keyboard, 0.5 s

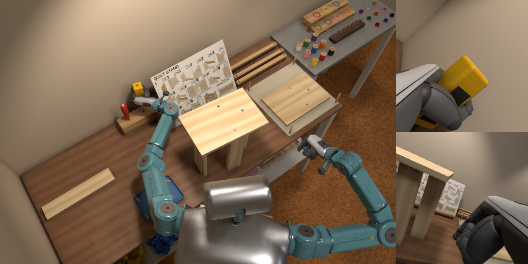R 385 1289 674, -42 89 19, -25 -32 91, 0, tips 21 44 80, 17 47 124, 6 43 74. L -324 1350 1058, -40 -7 91, 91 0 40, 0, tips 19 -38 119, 21 -49 123, 5 -36 118. Base. Camera 2397, -2 86 51, 100 2 0

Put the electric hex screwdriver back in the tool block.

L> f9
